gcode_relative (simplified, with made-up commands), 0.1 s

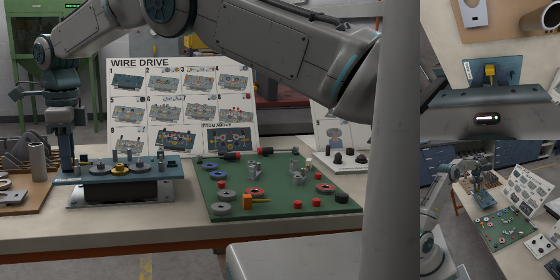R 574 469 83, 0 0 -100, 100 -3 0, 26. Base. Camera -304 320 358, 95 -17 -27, -17 -98 -1

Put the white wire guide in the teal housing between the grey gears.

G91 G1 X0.1 Y-0.2 Z2.3 A0.0 B0.0 C0.0 S33.8
